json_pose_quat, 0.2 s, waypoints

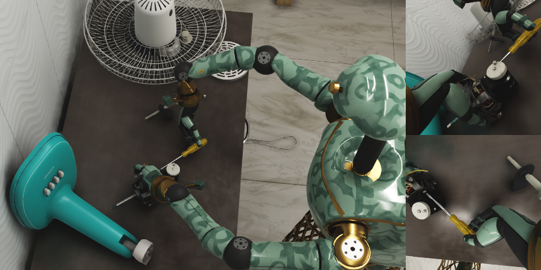R 426 -169 47, -51 77 -38, 33 -23 -92, 10, tips 12 27 104, 17 50 106, 3 49 105. L 532 -36 48, 14 -10 -99, -68 72 -17, 71, tips 3 1 103, 19 -84 106, 4 -81 105. Camera 373 715 1615, 2 -50 -86, -100 -9 3
{"right": {"position": [0.426, -0.169, 0.047], "rotation": [0.545, -0.774, -0.299, 0.119], "gripper": 0.010, "thumb": [0.012, 0.027, 0.104], "index": [0.017, 0.050, 0.106], "middle": [0.003, 0.049, 0.105]}, "left": {"position": [0.532, -0.036, 0.048], "rotation": [0.044, -0.369, 0.925, -0.074], "gripper": 0.071, "thumb": [0.003, 0.001, 0.103], "index": [0.019, -0.084, 0.106], "middle": [0.004, -0.081, 0.105]}}

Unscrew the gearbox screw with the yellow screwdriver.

{"right": {"position": [0.428, -0.168, 0.049], "rotation": [0.381, -0.857, -0.343, 0.055], "gripper": 0.001, "thumb": [0.015, 0.043, 0.098], "index": [0.017, 0.038, 0.101], "middle": [0.004, 0.044, 0.103]}, "left": {"position": [0.531, -0.038, 0.044], "rotation": [0.039, -0.366, 0.927, -0.074], "gripper": 0.056, "thumb": [0.015, -0.047, 0.094], "index": [0.017, -0.054, 0.107], "middle": [0.003, -0.064, 0.104]}}
